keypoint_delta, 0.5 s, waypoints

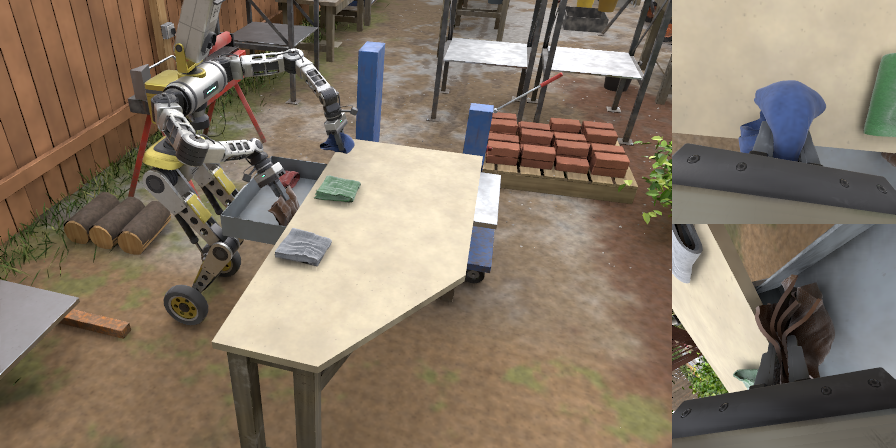R -177 1018 1673, 53 78 -33, -67 62 41, 11. L 37 962 1991, 28 96 -8, -38 3 -92, 19. Base. Camera 1803, 1 56 83, 100 -1 0

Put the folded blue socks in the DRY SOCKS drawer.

R502518501502498499508493494 L414519495500501504497501496 B500500500
